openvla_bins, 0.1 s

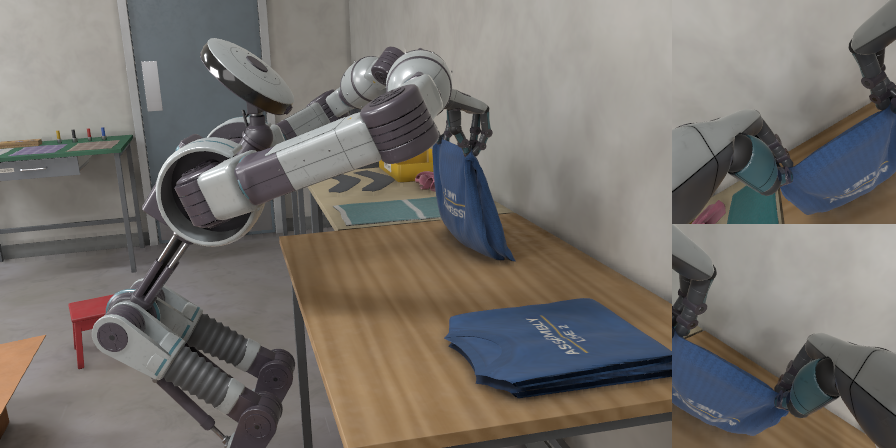R 350 -196 1679, 19 93 31, 96 -24 14, 0, tips 22 45 154, 30 62 155, 9 61 155. L 306 -250 1873, 18 94 30, -96 23 -14, 0, tips 22 -47 153, 30 -64 155, 7 -62 153. Base. Camera 608, -5 -96 -28

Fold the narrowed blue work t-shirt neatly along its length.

134 128 124 129 129 127 0 128 128 128 128 128 128 128 128 128 135 129 124 128 131 128 0 128 128 128 128 128 128 128 128 128 123 127 130
